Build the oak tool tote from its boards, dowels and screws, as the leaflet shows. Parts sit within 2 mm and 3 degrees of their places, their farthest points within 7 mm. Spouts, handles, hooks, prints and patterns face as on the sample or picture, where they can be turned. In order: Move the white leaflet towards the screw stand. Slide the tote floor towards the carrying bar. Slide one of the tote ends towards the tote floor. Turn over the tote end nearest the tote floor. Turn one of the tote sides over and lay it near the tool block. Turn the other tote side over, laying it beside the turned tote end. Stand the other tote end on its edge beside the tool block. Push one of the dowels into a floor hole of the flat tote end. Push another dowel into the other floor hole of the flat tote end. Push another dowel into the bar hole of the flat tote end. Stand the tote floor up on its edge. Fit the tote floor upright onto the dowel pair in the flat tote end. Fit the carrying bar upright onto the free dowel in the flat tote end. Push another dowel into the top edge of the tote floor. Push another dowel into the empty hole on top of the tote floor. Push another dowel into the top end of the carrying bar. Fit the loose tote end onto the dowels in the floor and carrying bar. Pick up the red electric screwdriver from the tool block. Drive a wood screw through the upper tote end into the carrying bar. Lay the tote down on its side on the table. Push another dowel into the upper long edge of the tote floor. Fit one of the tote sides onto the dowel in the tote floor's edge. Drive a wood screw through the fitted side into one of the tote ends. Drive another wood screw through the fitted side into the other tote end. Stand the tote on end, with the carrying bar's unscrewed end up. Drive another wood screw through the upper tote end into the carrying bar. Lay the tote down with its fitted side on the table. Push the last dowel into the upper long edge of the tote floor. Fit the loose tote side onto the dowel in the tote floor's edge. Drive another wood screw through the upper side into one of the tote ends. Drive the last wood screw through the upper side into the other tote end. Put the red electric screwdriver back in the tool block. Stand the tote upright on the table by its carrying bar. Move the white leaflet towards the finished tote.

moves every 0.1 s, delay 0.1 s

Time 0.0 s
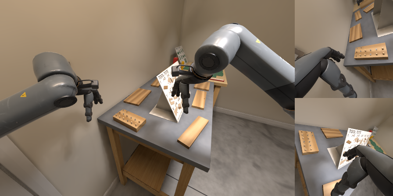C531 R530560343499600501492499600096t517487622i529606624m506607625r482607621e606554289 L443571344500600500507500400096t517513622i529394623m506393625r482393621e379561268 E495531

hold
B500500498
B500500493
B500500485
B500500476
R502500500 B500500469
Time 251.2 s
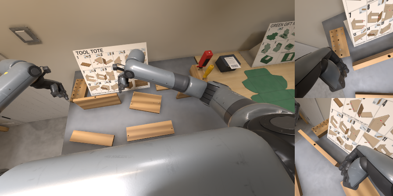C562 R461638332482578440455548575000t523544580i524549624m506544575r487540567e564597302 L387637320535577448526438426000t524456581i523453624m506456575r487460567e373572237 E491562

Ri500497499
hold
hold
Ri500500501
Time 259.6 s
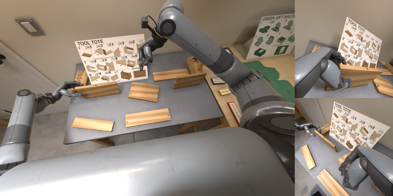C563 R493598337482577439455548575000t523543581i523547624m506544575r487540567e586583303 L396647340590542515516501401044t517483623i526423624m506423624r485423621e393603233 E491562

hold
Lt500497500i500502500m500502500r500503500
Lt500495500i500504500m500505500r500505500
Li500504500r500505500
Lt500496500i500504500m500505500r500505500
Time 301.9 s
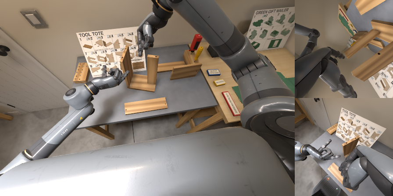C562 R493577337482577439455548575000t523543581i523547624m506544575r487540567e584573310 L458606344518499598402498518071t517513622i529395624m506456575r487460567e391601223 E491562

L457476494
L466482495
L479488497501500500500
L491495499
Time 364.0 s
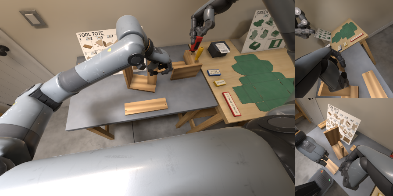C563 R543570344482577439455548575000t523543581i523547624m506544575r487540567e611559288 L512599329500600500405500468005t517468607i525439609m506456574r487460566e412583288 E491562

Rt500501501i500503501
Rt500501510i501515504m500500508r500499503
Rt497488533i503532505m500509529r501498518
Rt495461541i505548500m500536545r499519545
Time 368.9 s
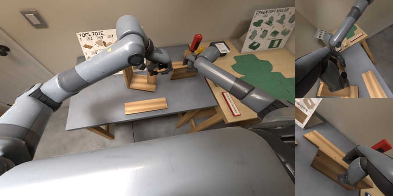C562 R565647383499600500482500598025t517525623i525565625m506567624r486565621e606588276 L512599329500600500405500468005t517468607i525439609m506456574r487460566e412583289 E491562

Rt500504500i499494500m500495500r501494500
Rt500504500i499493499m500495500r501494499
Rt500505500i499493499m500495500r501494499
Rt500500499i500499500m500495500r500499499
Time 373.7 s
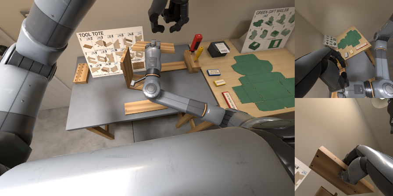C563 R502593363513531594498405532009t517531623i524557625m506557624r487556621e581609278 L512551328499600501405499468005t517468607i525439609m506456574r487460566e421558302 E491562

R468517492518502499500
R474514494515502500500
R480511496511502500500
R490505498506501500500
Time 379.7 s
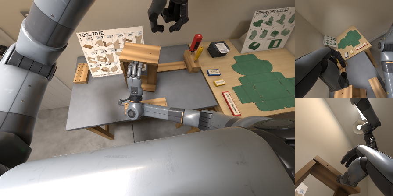C563 R484606346515494599494400495034t517521624i526573625m506572624r485572621e563614279 L512551329499600501405500468005t517468607i525439609m506456574r487460566e421558302 E491562

hold
Rt500499500i500501500
Rt500492501i501509502m500492496r500495498
Rt500480501i502521502m500479480r501481487
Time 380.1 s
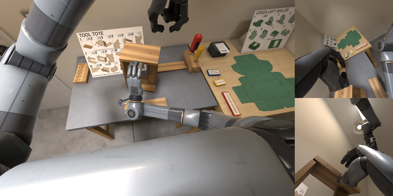C562 R484606346515494599494400495035t517521624i526573625m506572624r485572621e563614280 L512551329499600501405500468005t517468607i525439609m506456574r487460566e421558303 E491562

Rt500472499i503527499m500473461r502471468
Rt500475497i502522497m500482462r501475455
Rt500484497r500489463
Rm500500489r500499483
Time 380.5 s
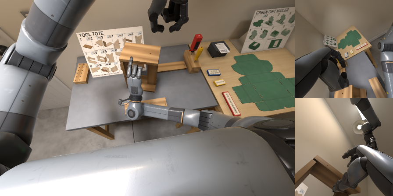C563 R484606346515494599494400495062t517494624i529601625m506544587r487542588e563614279 L512551329499600501405500468005t517468607i525439609m506456574r487460566e421558302 E491562

Rm500500495r500499494
Rm500500497r500500497
R499498499498499502500t500505502i499491501r500500497 L500493500
R498493497495496505500t500511502i499489501m500500499 L500480500
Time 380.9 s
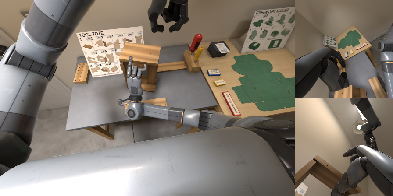C562 R484606346515494599494400495071t517487622i529605624m506544576r487540568e563614279 L512551329499600501405500468005t517468607i525439609m506456574r487460566e421558302 E491562

R497488495492493508500t500511501i499487500 L500466499
R496484494490491510500t500510500i499488500 L501456498
R496482494489490511500t500511500i499488500 L501452498
R496482494489490511500t500513500i499487500e509499498 L500453498
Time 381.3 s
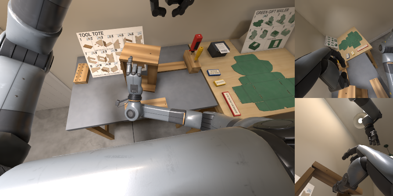C563 R482602344506506600505400506051t517499623i527589625m506544575r487540567e566614277 L512538329499600501405500468005t517468607i525439609m506456574r487460566e424549304 E491562

R496482494489490512500t500513500i499488500 L500458499500500499500
R495483494489490512500t500511500i499488500 L500467500
R495483495489490511500t500510500i499488500 L499479500e501480498
R496483495489490511500t500508500i499488500 L499490500
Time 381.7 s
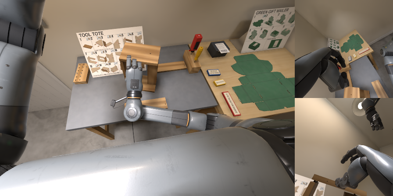C562 R480595342488522597519405524028t517514624i526573625m506544575r487540567e569614276 L512521328500600500405500468005t517468607i525439609m506456574r487460566e429537305 E491562

R496484496488489511500t500508500i500495500
R496485499487489508500t500510500i500496500
R497489505486489503500t500504500
R499494510487490497500t501509498i499487496m500500499r500500499
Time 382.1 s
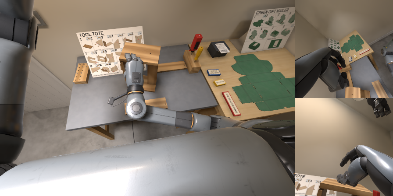C562 R477588340469536588527415545012t517525624i525563625m506544575r487540567e571615274 L512518328500600501405500468005t517468607i525439609m506456574r487460566e428534305 E491562

R499498514487490492500t500501500i500499500m500501500r500500499e509493509
R499500516488490489500t499503501m500500501r500500501e508491514
R500501517488491488500t500508498i499495498m500500499r500500499e506490516
R500501517488491488500t500501500i500502500m500499500r500500501
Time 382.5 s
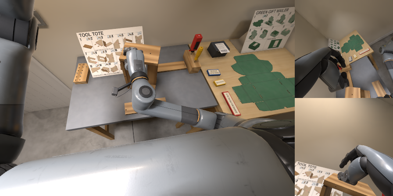C562 R476588345461555574511424564006t517529624i525559625m506544575r487540566e575612277 L512518328500600501405500468005t517468607i525439609m506456574r487460566e428534305 E491562

R499501517488491488500t500499500
R499501517488491488500t500497501m500500501r500500501
R499502517488491488500i500502501
R498502517488490488500
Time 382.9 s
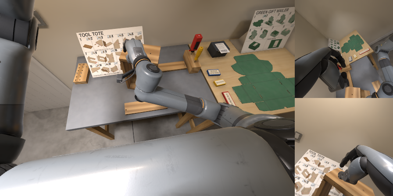C562 R476589352464574557489436576004t517532623i525561624m506543575r487540567e576607285 L512518328500600501405500468005t517468607i525439609m506456574r487460566e428534305 E491562

R498502518488490488500e502477527
R499502518488491488500e500476527
R499502518488491488500e497476526
R498503517488491489500e495476525
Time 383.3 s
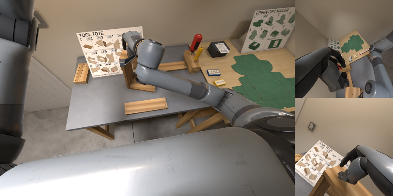C562 R475591359472588538468454583005t517531623i525561625m506544575r487540567e576598296 L512519328500600501405500468005t517468607i525439609m506456574r487460566e428534305 E491562

R498502517488491489500e492476524
R498503517488491488500
R498502517488491488500
R497503516488491489500
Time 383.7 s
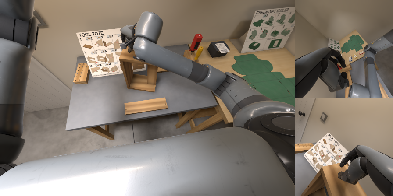C562 R475592366484597519450476583005t517531623i525561625m506544575r487540567e573588307 L512518328500600501405500468005t517468607i525439609m506456574r487460566e428534305 E491562

R497502514489492490500
R498501511492493492500
R499500507495496495500 L500500499
R500500503
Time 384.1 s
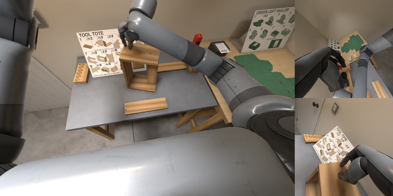C563 R474593371498600502438497578005t517531623i525561625m506544575r487540567e567579314 L512518328500600501405500468005t517468607i525439609m506456574r487460566e428534304 E491562

hold
R500500499500500500500
hold
R500500500
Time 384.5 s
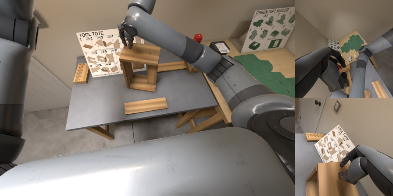C562 R474593372500600500437500578005t517531623i525561625m506544575r487540567e565578315 L512518328500600501405500468005t517468607i525439609m506456574r487460566e428534305 E491562

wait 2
R501500500
R501501501
hold
R500500500
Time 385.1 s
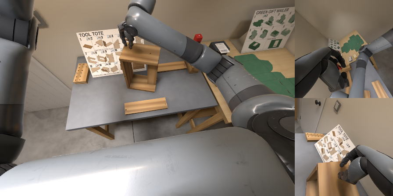C562 R475594372500600500437500578005t517531623i525561625m506544575r487540567e566578314 L512518328500600501405500468005t517468607i525439609m506456574r487460566e428534305 E491562

hold
R499501499
R498508498
R497515497
R498515498
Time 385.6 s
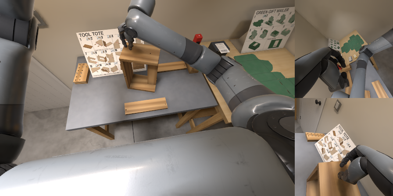C562 R474596372500600500437500578005t517531623i525561625m506544575r487540567e566579314 L512518328500600501405500468005t517468607i525439609m506456574r487460566e428534305 E491562

R500511499
R500508500
R500506500
hold
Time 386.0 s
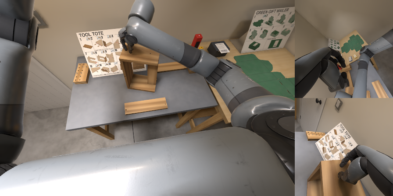C562 R474600372500600500437500578004t517531623i525561625m506544575r487540567e566581313 L512518328500600501405500468005t517468607i525439609m506456574r487460566e428534305 E491562

hold
R500505500
hold
R500506500
R500509500
R500514500i500501500
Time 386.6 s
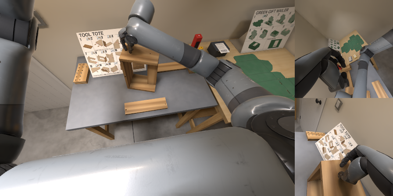C562 R474600372499600500437499578004t517531623i525561625m506544575r487540567e566581313 L512518328500600501405500468005t517468607i525439609m506456574r487460566e428534305 E491562

R501518500
R501521500t500500501
R500521500
hold
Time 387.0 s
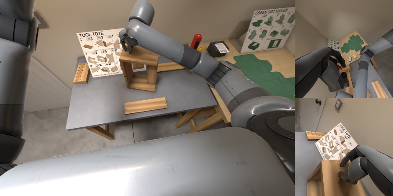C562 R473601373499600501437498578003t517533623i525562625m506544575r487540567e565582314 L512518328500600501405500468005t517468607i525439609m506456574r487460566e428534306 E491562

R500520502i500499500
Rt501497501
R500521502t501496501i500499500
R500523502i500499500
R501525502
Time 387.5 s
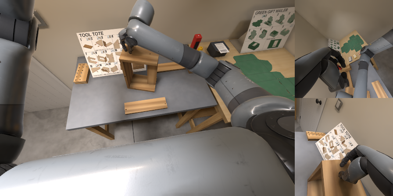C562 R473601373499600501437499578003t516533623i525562625m506544575r487540567e565582314 L512518328500600501405500468005t517468607i525439609m506456574r487460566e428534306 E491562

R501525502t502496501
Rt502496502
Rt502495502
hold
R500523502
R500513502t503494502
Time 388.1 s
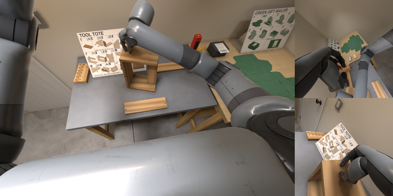C562 R473601373499600501437498578003t516533623i525561625m506544575r487540567e565582314 L512518328500600501405500468005t517468607i525439609m506456574r487460566e428534306 E491562

R500502502499500499500
R500488502
R502476500t502494501
R509478497t499501499
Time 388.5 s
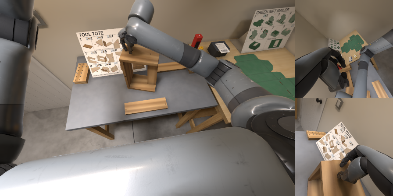C563 R474599371500600499437501578007t518529625i525561625m506544575r487540567e566581313 L512518328500600500405500468005t517468607i525439609m506456574r487460566e429534304 E491562

R517490494t498503499
R522499495t498504499
R523503497
R522505498
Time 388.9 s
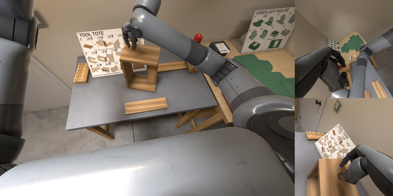C562 R480594371500600501437500578006t517530624i525561625m506544575r487540567e570580313 L512518328500600501405500468005t517468607i525439609m506456574r487460566e428534305 E491562

R522504497e521500492
R522503495
R522503495
R522503495
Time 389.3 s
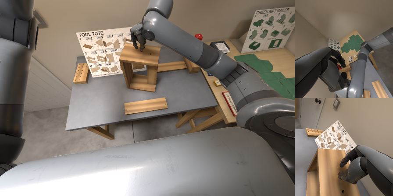C563 R489595369500600500437500578005t517531624i525561625m506544575r487540567e579581308 L512518328500600500405500468005t517468607i525439609m506456574r487460566e428534304 E491562

R523504496
R522504497
R522504496
R522504496
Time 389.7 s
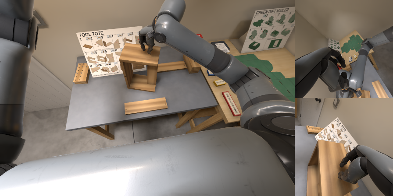C562 R499597367500600500437499578005t517531624i525561625m506544575r487540567e586582304 L512518328500600501405500468005t517468607i525439609m506456574r487460566e428534305 E491562

R522504496
R521504496
R520503496
R513504498
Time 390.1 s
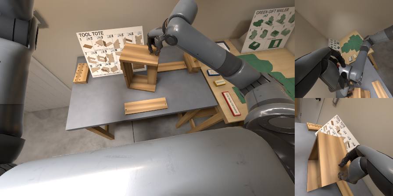C562 R508599366500600500437500578005t517531624i525561625m506544575r487540567e594582298 L512518328500600501405500468005t517468607i525439609m506456574r487460566e428534305 E491562

R504504499
R500505500
R499505500
hold
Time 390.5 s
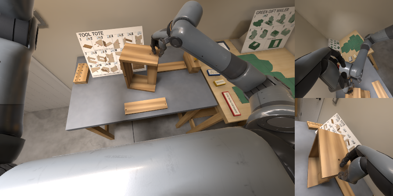C562 R512600365500600500437500578005t517531624i525561625m506544575r487540567e596582296 L512518328500600501405500468005t517468607i525439609m506456574r487460566e428534305 E491562

hold
Ri500501500
hold
R500502500
R500505500
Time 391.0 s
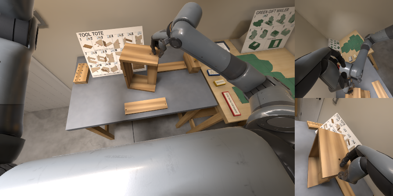C562 R512601365500600500437500578004t517531624i525561625m506544575r487540567e596582295 L512518328500600501405500468005t517468607i525439609m506456574r487460566e428534305 E491562

R500510500
R500514499
R500517499
R500517499i500503502
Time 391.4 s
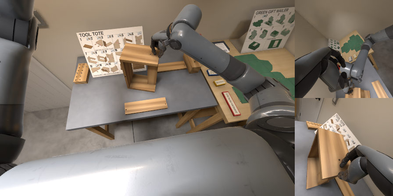C562 R511602366499600502437498578003t517531624i525559624m506544575r487540567e596583295 L512518328500600501405500468005t517468607i525439609m506456574r487460566e428534305 E491562

Ri500504502
Ri500506503
hold
R501517498i501508503
R501519498
R501521498i501509503
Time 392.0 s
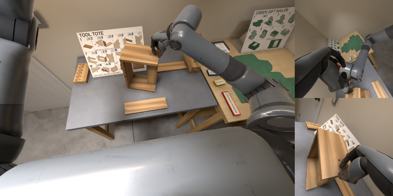C562 R511602366498600503437496578003t517531624i524558624m506544575r487540567e596583295 L512518328500600501405500468005t517468607i525439609m506456574r487460566e428534305 E491562

Ri501510503
Ri501511503
hold
Ri501512503
R501519499
R501511499i501513503
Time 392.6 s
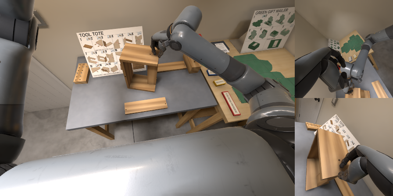C562 R511602367497600503437496578003t517531624i525558624m506544575r487540567e596584295 L512518328500600501405500468005t517468607i525439609m506456574r487460566e428534306 E491562

R500500499
R500487501i501512502
R503475502
R518472503i499495499
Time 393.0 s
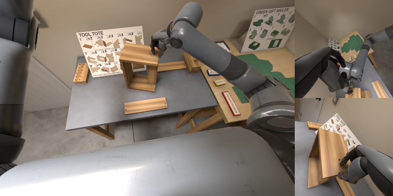C563 R512599365499600500437499578009t517531624i526570627m506544575r487540567e596582296 L512518328500600501405500468005t517468607i525439609m506456574r487460566e428534305 E491562

R535476504i499491498
R545481505i499491498
R546485506
R538489506
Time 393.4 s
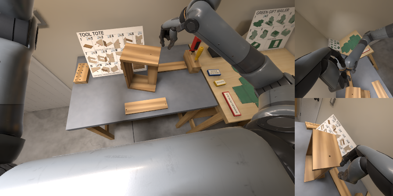C562 R524589367500600500437500578005t517531624i525563625m506544575r487540567e603576293 L512518328500600501405500468005t517468607i525439609m506456574r487460566e429534305 E491562

R526492506
R513496503
hold
hold
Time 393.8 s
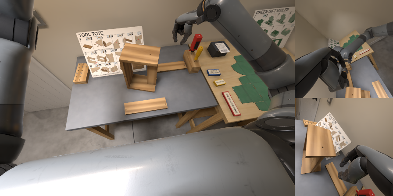C563 R536586369500600500437500578005t517531624i525561625m506544575r487540567e607573289 L512518328500600501405500468005t517468607i525439609m506456574r487460566e428534304 E491562

hold
B500500501
B500500507
B500500519
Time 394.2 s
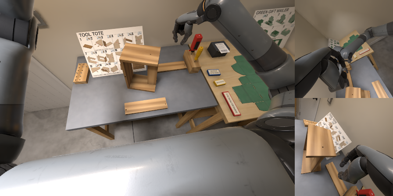C562 R536585369500600500437500578005t517531624i525561625m506544575r487540567e607573289 L512518328500600501405500468005t517468607i525439609m506456574r487460566e428534305 E491562

B500500534
R497499500 B500500548
R496499500 L495500500 B500500559
R496500500 B500500566
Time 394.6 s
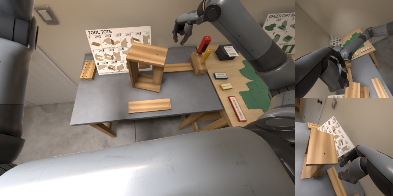C562 R536585369500600500437500578005t517531624i525561625m506544575r487540567e606573289 L512518328500600501405500468005t517468607i525439609m506456574r487460566e428534305 E491562

B500500572
B500500575
B500500577
B500500576
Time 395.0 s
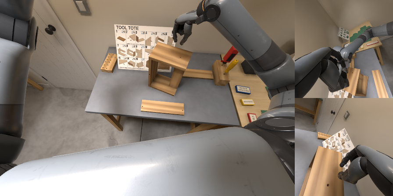C563 R536586369500600500437500578005t517531624i525561625m506544575r487540567e607573289 L512518328500600501405500468005t517468607i525439609m506456574r487460566e428534304 E491562

B500500572
B500500565
B500500555
B500500544
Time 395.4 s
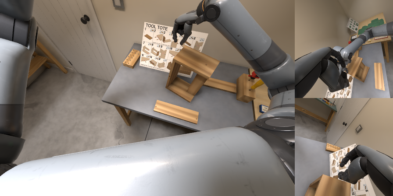C563 R536586369500600500437500578005t517531624i525561625m506544575r487540567e607573289 L512518328500600501405500468005t517468607i525439609m506456574r487460566e429534304 E491562

B500500531
R503500500 L503500499 B500500518
R503500500
L503500500
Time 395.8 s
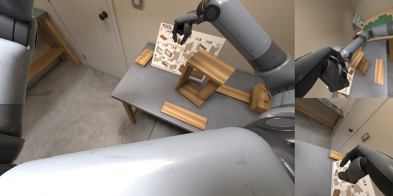C562 R536585369500600500437500578004t517531624i525561625m506544575r487540567e607573289 L512518328500600501405500468005t517468607i525439609m506456574r487460566e429534305 E491562

R502500499
hold
hold
hold
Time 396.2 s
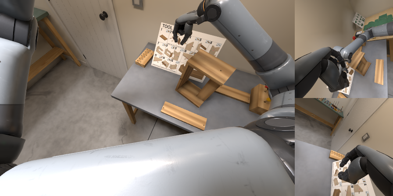C563 R536586369500600500437500578004t517531624i525561625m506544575r487540567e607573289 L512518328500600501405500468005t517468607i525439609m506456574r487460566e428534305 E491562

hold
R500504500e500504500 L500504500e500504500
R500512500e500512500 L501512500e500512500
R500519500e500519500 L500519500e500519500
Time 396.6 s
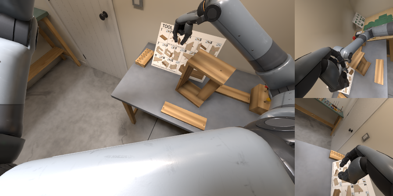C562 R536586369500600500437500578004t517531624i525561625m506544575r487540567e607573289 L512518328500600501405500468005t517468607i525439609m506456574r487460566e429534305 E491562

R500523500e500522499 L500523500e500522500
R500522500e500521499 L499522500e499522500
R500518500e500519500 L500518500e500518500
R500509500e500512501 L500509500e501510500
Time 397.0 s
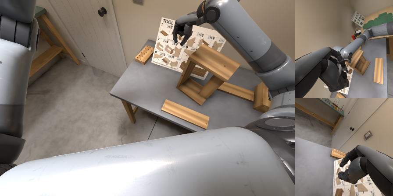C563 R536587369500600500437500578004t517531624i525561625m506544575r487540567e607574288 L512519328500600501405500468005t517468607i525439609m506456574r487460566e428535305 E491562

hold
R500499499
hold
hold
